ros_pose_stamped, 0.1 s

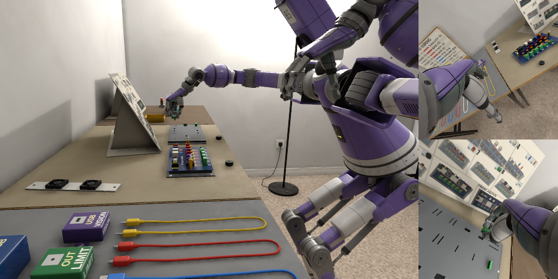R 658 -376 78, 0 0 -100, 100 1 0, 8, tips 15 36 124, 23 59 125, 6 58 125, -10 41 61. L 348 367 259, 0 0 -100, -100 0 0, 96, tips 15 12 123, 21 -106 124, 4 -106 125, -13 -107 122. Base. Camera 633 942 317, -10 -96 -26, -99 10 1
right_pose: {position: {x: 0.6582, y: -0.3761, z: 0.0785}, orientation: {x: 0.702, y: 0.712, z: 0.000, w: 0.001}}
right_gripper: {position: 0.0077}
right_thumb: {thumb_x: 0.0153, thumb_y: 0.0356, thumb_z: 0.1242}
right_index: {index_x: 0.0232, index_y: 0.0588, index_z: 0.1251}
right_middle: {middle_x: 0.0061, middle_y: 0.0578, middle_z: 0.1255}
right_ring: {ring_x: -0.0100, ring_y: 0.0407, ring_z: 0.0614}
left_pose: {position: {x: 0.3482, y: 0.3674, z: 0.2593}, orientation: {x: 0.706, y: -0.708, z: -0.001, w: 0.000}}
left_gripper: {position: 0.0960}
left_thumb: {thumb_x: 0.0151, thumb_y: 0.0123, thumb_z: 0.1230}
left_index: {index_x: 0.0211, index_y: -0.1057, index_z: 0.1242}
left_middle: {middle_x: 0.0039, middle_y: -0.1064, middle_z: 0.1251}
left_ring: {ring_x: -0.0125, ring_y: -0.1069, ring_z: 0.1215}
base: {forward: 0.0000, left: 0.0000, turn_left: 0.000}

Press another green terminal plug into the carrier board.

right_pose: {position: {x: 0.6479, y: -0.3342, z: 0.1009}, orientation: {x: 0.702, y: 0.712, z: -0.001, w: 0.000}}
right_gripper: {position: 0.0000}
right_thumb: {thumb_x: 0.0160, thumb_y: 0.0450, thumb_z: 0.1214}
right_index: {index_x: 0.0224, index_y: 0.0538, index_z: 0.1234}
right_middle: {middle_x: 0.0062, middle_y: 0.0526, middle_z: 0.1232}
right_ring: {ring_x: -0.0100, ring_y: 0.0407, ring_z: 0.0597}
left_pose: {position: {x: 0.3485, y: 0.3672, z: 0.2592}, orientation: {x: 0.706, y: -0.708, z: -0.001, w: 0.000}}
left_thumb: {thumb_x: 0.0151, thumb_y: 0.0120, thumb_z: 0.1231}
left_middle: {middle_x: 0.0040, middle_y: -0.1065, middle_z: 0.1250}
base: {forward: 0.0001, left: 0.0001, turn_left: 0.000}
